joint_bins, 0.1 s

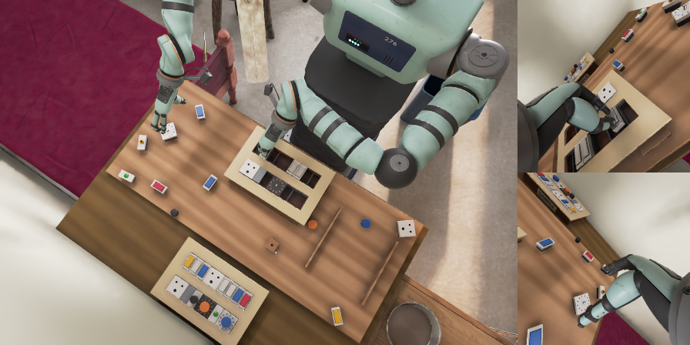R joints -39 137 29 107 96 -32 61, 508 -351 173, 0 0 -100, 100 0 0, 81, tips 13 -10 103, 18 89 104, 3 90 105. L joints 93 16 -80 101 86 -114 143, 422 -104 100, 0 0 -100, -100 0 0, 2, tips 13 -28 104, 14 -50 105, 5 -37 63. Torso joints 256. Base. Camera 708 57 1107, -20 -13 -97, -55 83 0

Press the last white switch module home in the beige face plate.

128 128 128 128 128 128 128 255 128 128 128 128 128 128 128 128 128 127 127 127 128 127 129 128 6 128 128 128 128 128 128 128 128 128 128 128 128 128
